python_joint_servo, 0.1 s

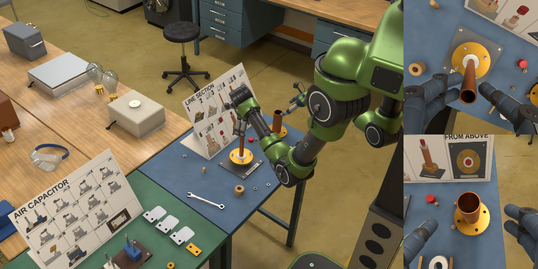R joints 28 -12 112 54 -92 48, 487 -278 1046, 64 5 -77, 9 -100 0, 85, tips 0 -52 146, 12 50 147, -12 50 147. L joints -20 12 99 27 -83 133, 532 7 1076, 3 3 -100, 34 -94 -2, 21, tips 0 19 145, 12 -18 146, -12 -20 146. Torso joints 830. Base. Camera -233 1056 2200, 52 -54 -66, -74 -67 -4
right.servo_j([0.480, -0.211, 1.949, 0.938, -1.598, 0.841])
right.gripper.move(0.085)
right.move_thumb(0.000, -0.052, 0.146)
right.move_index(0.012, 0.050, 0.147)
right.move_middle(-0.012, 0.050, 0.147)
left.servo_j([-0.353, 0.206, 1.736, 0.478, -1.451, 2.323])
left.gripper.move(0.021)
left.move_thumb(0.000, 0.019, 0.145)
left.move_index(0.012, -0.018, 0.146)
left.move_middle(-0.012, -0.020, 0.146)
torso.move(0.830)
base.move(0.000, 0.000, 0.000)

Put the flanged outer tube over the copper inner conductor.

right.servo_j([0.477, -0.211, 1.947, 0.940, -1.594, 0.840])
right.gripper.move(0.077)
right.move_thumb(0.000, -0.050, 0.146)
right.move_index(0.012, 0.048, 0.147)
right.move_middle(-0.012, 0.048, 0.147)
left.servo_j([-0.325, 0.209, 1.842, 0.498, -1.548, 2.317])
left.gripper.move(0.035)
left.move_thumb(0.000, 0.027, 0.145)
left.move_index(0.012, -0.025, 0.146)
left.move_middle(-0.012, -0.025, 0.147)
